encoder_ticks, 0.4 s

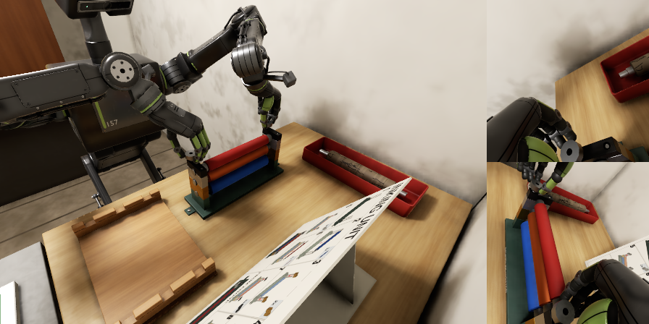R joints 111 27 -87 107 -89 64 -146, 430 34 988, 1 0 -100, 63 78 0, 24, tips 15 29 124, 21 70 126, 4 66 126, -12 65 122, -28 67 109. L joints 135 37 -127 98 105 -113 147, 437 306 990, -1 1 -100, 24 -97 -1, 24, tips 16 -28 125, 21 -67 126, 4 -67 126, -12 -65 122, -27 -67 109. Torso joints 285. Base. Camera 867 -193 1321, -59 55 -60, 67 74 3
3308,2350,1055,3266,1034,2777,391,24,15,29,124,21,70,126,4,66,126,-12,65,122,-28,67,109,3589,2468,600,3162,3243,759,3726,24,16,-28,125,21,-67,126,4,-67,126,-12,-65,122,-27,-67,109,285,0,0,2048

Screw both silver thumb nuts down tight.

3410,2243,981,3288,928,2955,946,4,18,57,113,20,49,120,4,55,121,-12,60,122,-28,63,109,3648,2600,634,3352,3055,888,3371,6,17,-53,115,21,-53,120,4,-60,122,-12,-64,122,-27,-65,109,284,0,0,2048
